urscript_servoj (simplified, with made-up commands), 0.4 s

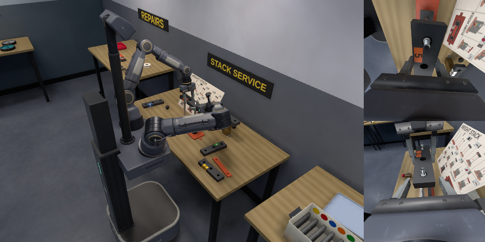R joints 29 66 49 92 2 35 85, 511 40 971, -1 91 -42, 100 1 0, 76. L joints -2 37 4 92 -9 51 101, 511 137 974, 0 -26 -97, 100 0 0, 54. Torso joints 561. Base. Camera -383 -1133 1897, 45 68 -58, 84 -55 0
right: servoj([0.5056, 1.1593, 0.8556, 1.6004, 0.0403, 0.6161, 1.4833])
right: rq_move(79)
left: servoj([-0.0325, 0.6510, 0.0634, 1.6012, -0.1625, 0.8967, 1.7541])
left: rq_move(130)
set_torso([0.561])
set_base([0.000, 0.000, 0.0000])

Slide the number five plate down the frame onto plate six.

right: servoj([0.4979, 1.1627, 0.8541, 1.6010, 0.0413, 0.6068, 1.4836])
left: servoj([-0.0283, 0.6482, 0.0661, 1.6013, -0.1572, 0.8983, 1.7488])
left: rq_move(151)
set_base([0.000, 0.000, -0.0002])
